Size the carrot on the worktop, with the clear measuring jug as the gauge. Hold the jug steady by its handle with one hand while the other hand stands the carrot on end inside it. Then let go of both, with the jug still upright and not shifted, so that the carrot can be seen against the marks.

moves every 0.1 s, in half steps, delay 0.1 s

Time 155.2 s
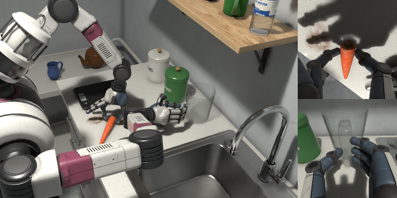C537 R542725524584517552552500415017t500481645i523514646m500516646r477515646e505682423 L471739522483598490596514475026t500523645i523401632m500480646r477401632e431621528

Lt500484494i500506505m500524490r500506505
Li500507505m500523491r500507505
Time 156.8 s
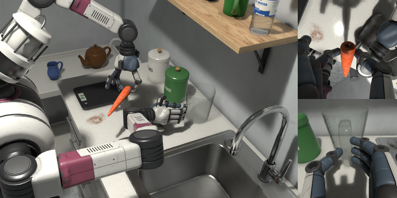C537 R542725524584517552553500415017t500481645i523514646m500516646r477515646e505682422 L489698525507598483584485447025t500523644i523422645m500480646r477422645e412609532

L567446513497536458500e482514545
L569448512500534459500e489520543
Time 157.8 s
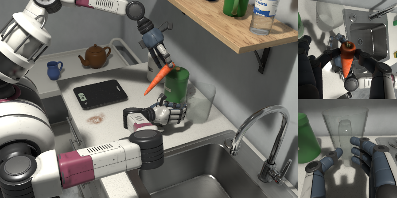C537 R542725524584517552553499415017t500481645i523514646m500516646r477515646e505682422 L532672532564571470505457410025t500523644i523422645m500480646r477422645e415624550

L574476509519524451500
L572480510521522452500
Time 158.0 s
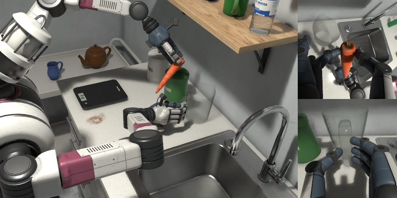C537 R542725524584517552552500415017t500481645i523514646m500516646r477515646e505682422 L538670533570564468493462408025t500523644i523422645m500480646r477422645e418629553

L569484512523518452500
L568488509525516453500
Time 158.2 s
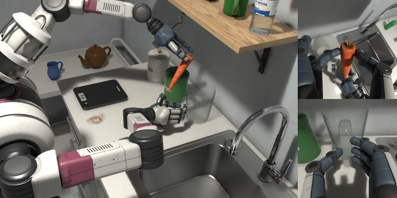C537 R542725524584517552553500415017t500481645i523514646m500516646r477515646e505682422 L548667534580551467477475406025t500523644i523422645m500480646r477422645e422635555

L566490507524514455500
L563494506522510462500
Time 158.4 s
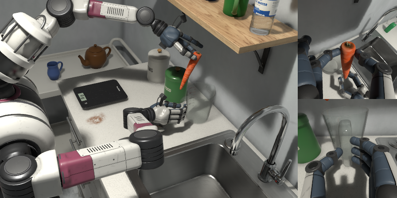C537 R542725524584517552552500415017t500481645i523514646m500516646r477515646e505682422 L553665535584543467470485406025t500523644i523422645m500480646r477422645e425642556

L556498506515506473500
L550500507509502482500
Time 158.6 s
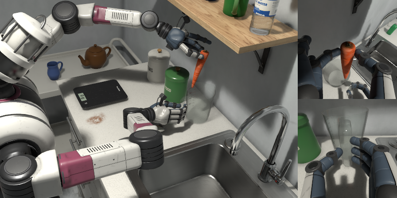C537 R542725524584517552553499415017t500481645i523514646m500516646r477515646e505682422 L560665536588535467466497406025t500523644i523422645m500480646r477422645e430648556

L536502505
L520504501
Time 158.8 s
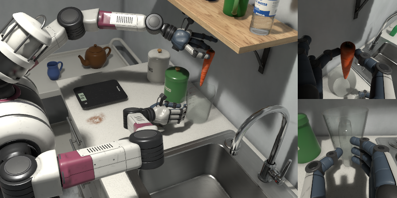C537 R542725524584517552553500415017t500481645i523514646m500516646r477515646e505682423 L565665537589531467465501406025t500523644i523422645m500480646r477422645e434651554

hold
hold
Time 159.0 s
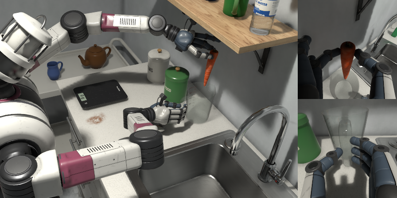C537 R542725524584517552552500415017t500481645i523514646m500516646r477515646e505682423 L566665537590530467465501406025t500523644i523422645m500480646r477422645e435652553

L500500500
hold
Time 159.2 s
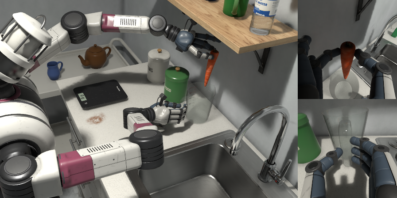C537 R542725524584517552553500415017t500481645i523514646m500516646r477515646e505682422 L566665537590530468466501406025t500523644i523422645m500480646r477422645e435652553

L500502500
L500510500
L500520500501500498500
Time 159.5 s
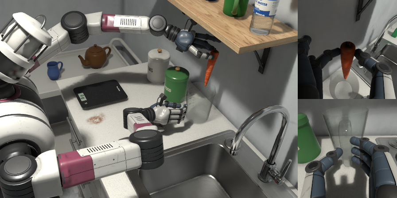C537 R542725524584517552553500415017t500481645i523514646m500516646r477515646e505682422 L566665537590530468466501406025t500523644i523422645m500480646r477422645e435652553

L500538500
L499556502
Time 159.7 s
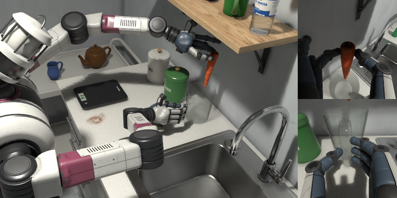C537 R542725524584517552553500415017t500481645i523514646m500516646r477515646e505682422 L566670537590530468466501406025t500523644i523422645m500480646r477422645e434654554

L499574502
L501582502501500498500
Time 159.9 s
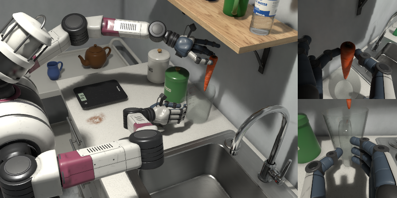C537 R542725524584517552553500415017t500481645i523514646m500516646r477515646e505682422 L566675537590530468466501406025t500523644i523422645m500480646r477422645e434658556

L502584501
L500578500
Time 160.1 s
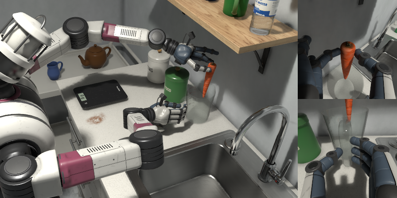C537 R542725524584517552553500415017t500481645i523514646m500516646r477515646e505682422 L567684537590529468466502406025t500523644i523422645m500480646r477422645e435664557

L498568499
L499560502
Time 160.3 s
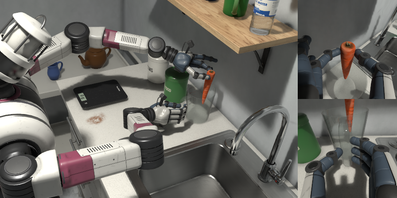C537 R542725524584517552553500415017t500481645i523514646m500516646r477515646e505682422 L567692537590529468466502406025t500523644i523422645m500480646r477422645e435669558

L500552500
L500544500
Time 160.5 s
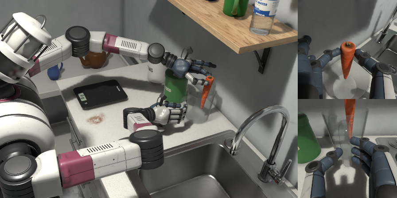C537 R542725524584517552553500415017t500481645i523514646m500516646r477515646e505682422 L567698537590529468466502406025t500523644i523422645m500480646r477422645e435673559

L500536500
L499528502
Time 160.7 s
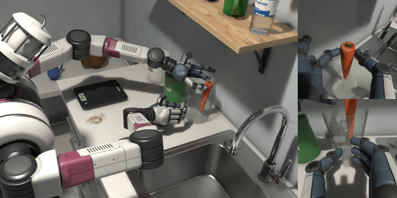C537 R542725524584517552553500415017t500481645i523514646m500516646r477515646e505682422 L567703537590529468466502406025t500523644i523422645m500480646r477422645e435676559

L500518500
L500510500
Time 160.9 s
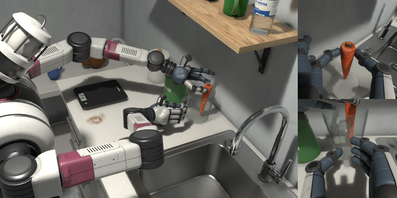C537 R542725524584517552553500415017t500481645i523514646m500516646r477515646e505682422 L566706537590529468466502406025t500523644i523422645m500480646r477422645e435677559

hold
hold
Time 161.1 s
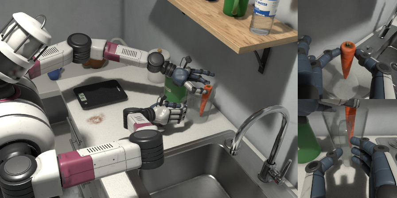C537 R542725524584517552553500415017t500481645i523514646m500516646r477515646e505682422 L567706537590529468466502406025t500523644i523422645m500480646r477422645e435678559

Lt500488496m500518494
Lt500496499m500506498
Lt500501500m500499500
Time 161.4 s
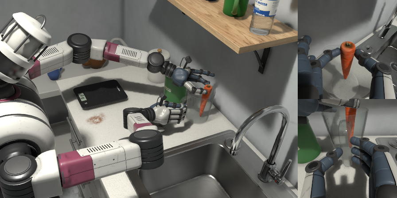C537 R542725524584517552553499415017t500481645i523514646m500516646r477515646e505682422 L566706537590529468466502406028t500523645i523422645m500478646r477422645e435678559

Lt500502500m500498500
Lt500503500m500498500
Lt500504500m500497500
Lt500508500i500488494m500493500r500488494
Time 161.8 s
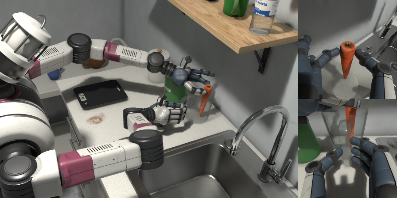C537 R542725524584517552553499415016t500481645i523514646m500516646r477515646e505682422 L566706537590529468466502406031t500525645i523422645m500477647r477422645e435678559

Lt500506500i500484491m500493500r500482489
Lr500483489
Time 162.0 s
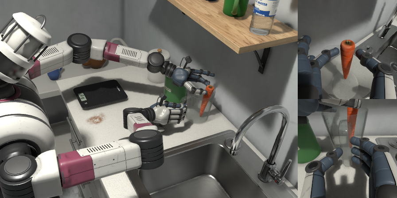C537 R542725524584517552553500415017t500481645i523514646m500516646r477515646e505682422 L566706537590529468466502406039t500529645i523416642m500473647r477415642e435678559

Lt500502500i500489492r500487490
Rt500511496i500495499m500492498r500493498 Li500490492r500492493
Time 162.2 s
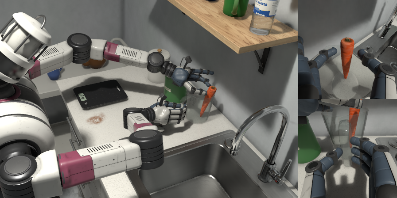C537 R542725524584517552553500415017t500481645i523514646m500516646r477515646e505682422 L566706537590529468466502406044t500531645i523408637m500470647r477405635e435678559

Rt500504498i500498499m500497499r500498499 L496498501i500492493r500495496
Rt500499500i500501500m500501500r500501500 L487492503
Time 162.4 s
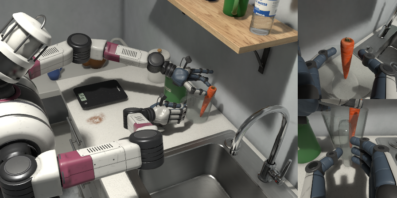C537 R542725524584517552553500415017t500481645i523514647m500516647r477515646e505682422 L566706537590529468466502406045t500532645i523401632m500469647r477400631e435677559

Rt500498500i500502500m500502500r500502500 L475484508i500497498r500499499
Rt500497500i500504500m500503500r500503500 L463476513
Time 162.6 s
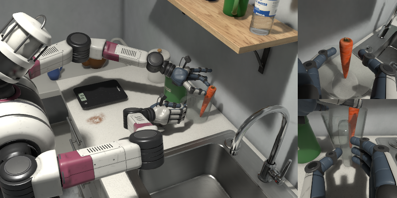C537 R542725524584517552553500415019t500480645i523515647m500517647r477517647e505682422 L565705538590529468466502406045t500532645i523399630m500469647r477398630e433675561

Rt500496500i500504500m500504500r500504500 L452466518r500499499
Rt500489500i500512500m500511500r500511500 L441458522r500499499
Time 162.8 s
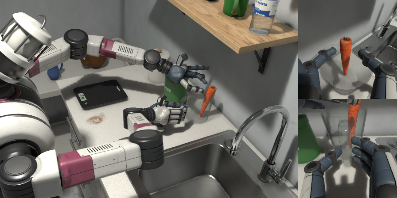C537 R542725524584517552552500415023t500478645i523517647m500518647r477518647e505682422 L560702540590529468466502406045t500532645i523397629m500469647r477398630e428671565

Rt500492500 L429450525
R498500499 L423446527e423456540
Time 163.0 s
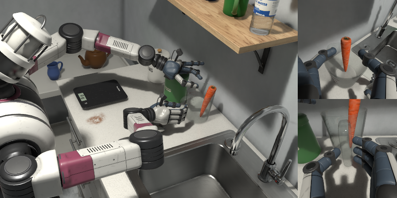C537 R542725524584517552552500415037t500471645i523525647m500526647r477526647e505682422 L551696543590529468466502406045t500532645i523397629m500469647r477398629e421666569

R493498496 L425448526
R486498492 L432454524
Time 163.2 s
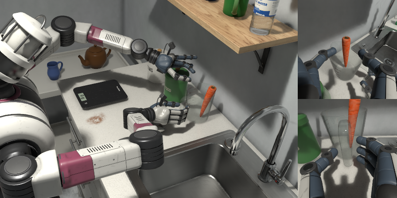C537 R541724524584517552552500415040t500470645i523528647m500528647r477528647e505682422 L545692545590529468466502406045t500532645i523397629m500469647r477398629e412662573

R475494483 L445462519
R461490475 L459470514
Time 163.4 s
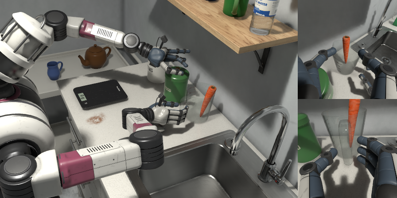C537 R539724522584517552552500415041t500470645i523528647m500529647r477528647e506682421 L537686548590529468466502406045t500532645i523397629m500469647r477398629e406658575

R448480468 L473480509
R442470462 L484488506
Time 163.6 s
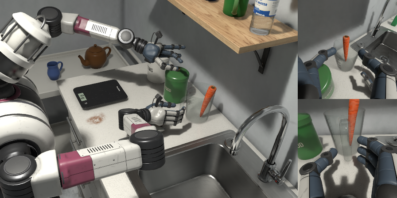C537 R535723520584517552553500415041t500470645i523528647m500529647r477529647e506680419 L534684549590529468466502406045t500532645i523397629m500469647r477398629e403657576

R440458462 L493494502
R443448465 L498498501
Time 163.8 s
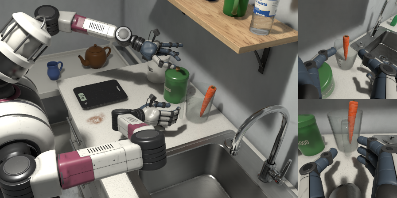C537 R528719516584517552553500415041t500470645i523528647m500529647r477529647e507677417 L533683549590529468466502406045t500532645i523397629m500469647r477398629e402656576

R450448470
R459452475e503478488
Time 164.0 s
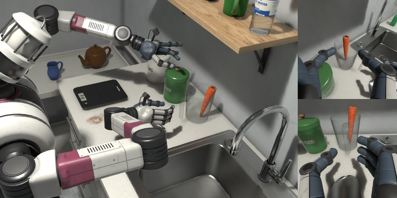C537 R522713512584517552553500415041t500470645i523529647m500529647r477529647e507673416 L533683549590529468466502406045t500532645i523397629m500469647r477398629e402656576

R472464482
R484478490
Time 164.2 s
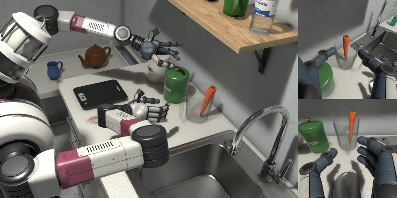C537 R518709510584517552553500415041t500470645i523529647m500529647r477529647e508672415 L533683549590529468466502406045t500532645i523397629m500469647r477398629e402656576

R493490496
hold
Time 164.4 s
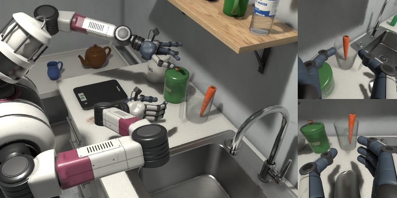C537 R517707509584517552552500415041t500470645i523528647m500529647r477529647e508671415 L533683549590529468466502406045t500532645i523397629m500469647r477398629e402656576

hold
hold
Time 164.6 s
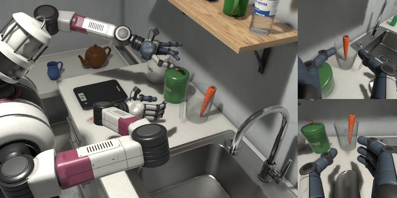C537 R517707509584517552552500415041t500470645i523528647m500529647r477529647e508671415 L533683549590529468466502406045t500532645i523397629m500469647r477398629e402656576

hold
hold
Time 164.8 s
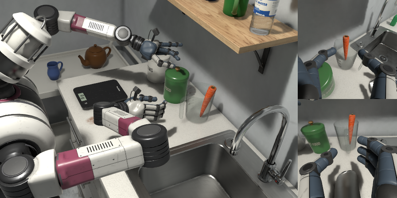C537 R517707509584517552552500415041t500470645i523528647m500529647r477529647e508671415 L533683549590529468466502406045t500532645i523397629m500469647r477398629e402656576

hold
hold
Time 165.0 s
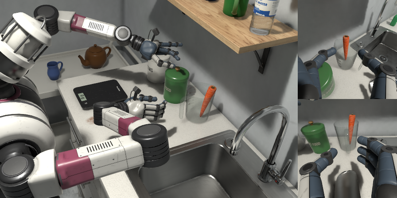C537 R517707509584517552552500415041t500470645i523528647m500529647r477529647e508671415 L533683549590529468466502406045t500532645i523397629m500469647r477398629e402656576

hold
hold
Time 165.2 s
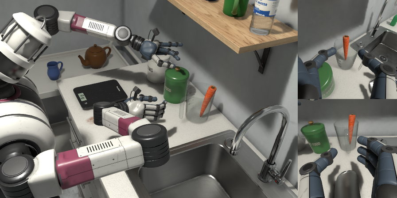C537 R517707509584517552552500415041t500470645i523528647m500529647r477529647e508671415 L533683549590529468466502406045t500532645i523397629m500469647r477398629e402656576

done
